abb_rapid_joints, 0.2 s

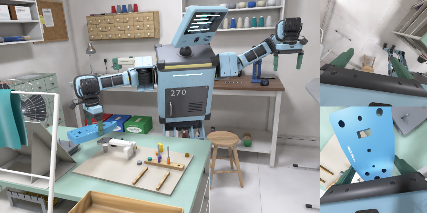R joints 91 76 -59 98 87 -102 76, 447 -491 1020, 0 0 -100, -82 -57 0, 104. L joints 40 113 9 107 120 -109 20, 315 485 1226, 0 0 -100, 0 -100 0, 110. Torso joints 449. Base. Camera 1521 -241 1460, -95 5 -31, 7 100 -5
T_ROB_R: MoveAbsJ [91.5,75.8,-58.8,98.0,86.7,-102.3,75.6], vmax, fine, tool0;
T_ROB_R: g_MoveTo 103.8;
T_ROB_L: MoveAbsJ [39.7,112.6,8.9,106.6,120.2,-108.5,19.9], vmax, fine, tool0;
T_ROB_L: g_MoveTo 110.0;
Set_torso [449.3];
Set_base [0.0,0.0,0.0];

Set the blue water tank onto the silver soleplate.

T_ROB_R: MoveAbsJ [88.9,83.2,-58.0,101.0,89.1,-99.8,52.5], vmax, fine, tool0;
T_ROB_R: g_MoveTo 93.9;
T_ROB_L: MoveAbsJ [39.8,112.6,8.8,106.7,120.2,-108.6,19.9], vmax, fine, tool0;
